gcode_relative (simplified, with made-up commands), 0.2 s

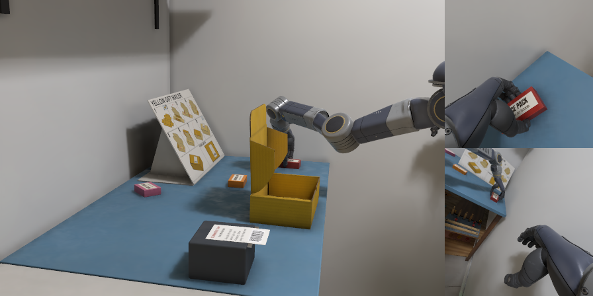R 367 -157 954, 27 15 -95, 84 45 31, 76, tips 15 1 124, 21 92 125, 4 92 125, -13 93 121, -28 94 107. L 703 266 842, 0 0 -100, -70 71 0, 50, tips 15 -15 124, 21 -80 125, 4 -80 125, -12 -80 122, -27 -77 109. Base. Camera -698 1254 1253, 87 -45 -21, -45 -89 1

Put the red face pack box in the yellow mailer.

T1 G91 G1 X0.3 Y0.0 Z-0.1
T2 G91 G1 X-0.6 Y0.4 Z16.3 A0.0 B0.0 C0.0 S35.0
T2 M100 (thumb) -1.0 2.1 1.0
